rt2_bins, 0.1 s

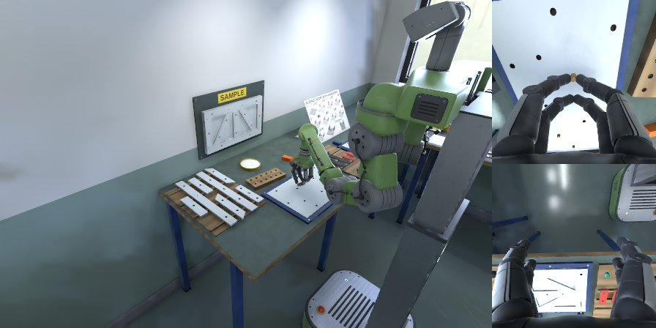R 150 -602 129, 0 0 -100, 0 100 0, 126, tips 18 -74 147, 18 74 147, -18 74 147, -18 -74 147. L 421 32 74, 2 0 -100, 99 -11 2, 6, tips 18 9 147, 18 -12 147, -18 -6 146, -18 6 146. Base. Camera -185 959 809, 63 -59 -51, -68 -73 0

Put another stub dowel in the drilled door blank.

0 128 128 128 128 128 128 0 128 128 128 128 128 128 128 128 128 128 128 128 109 131 127 127 128 128 255 128 128 128 128 128 128 128 128 128 128 128 128 128 128 128
